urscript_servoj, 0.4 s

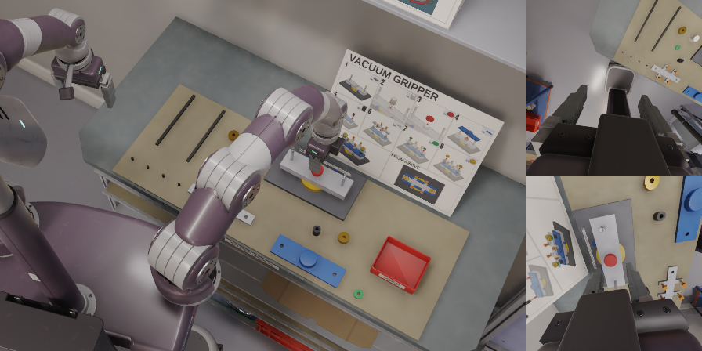R joints 23 57 19 68 -1 37 82, 505 -380 138, -1 0 -100, -97 26 1, 43. L joints -8 -1 31 101 0 49 7, 397 142 370, 1 0 -100, 0 -100 0, 94. Torso joints 921. Base. Camera -349 -407 1627, 46 9 -88, 25 -97 3
servoj([0.4036, 0.9887, 0.3233, 1.1905, -0.0134, 0.6480, 1.4369]) # right
rq_move(139) # right
servoj([-0.1339, -0.0111, 0.5334, 1.7561, 0.0045, 0.8553, 0.1307]) # left
rq_move(0) # left
set_torso([0.921])
set_base([0.000, 0.000, 0.0000])

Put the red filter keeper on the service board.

servoj([0.3958, 1.0235, 0.3112, 1.1530, -0.0075, 0.6531, 1.4386]) # right
servoj([-0.1337, -0.0108, 0.5332, 1.7560, 0.0049, 0.8566, 0.1303]) # left
set_base([0.000, 0.000, 0.0001])
